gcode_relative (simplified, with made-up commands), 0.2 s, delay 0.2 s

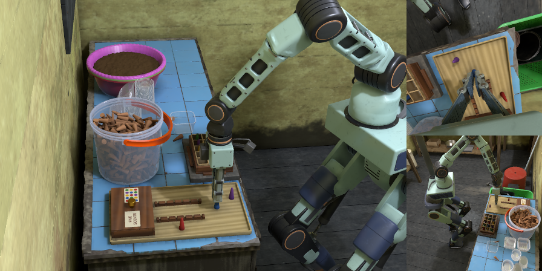R 460 -104 59, 0 0 -100, 36 93 0, 6. Base. Camera 1174 1014 1109, -43 -72 -54, -87 49 3

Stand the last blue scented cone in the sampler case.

G91 G1 X-16.0 Y-21.0 Z20.8 A0.0 B0.0 C0.0 S3.7
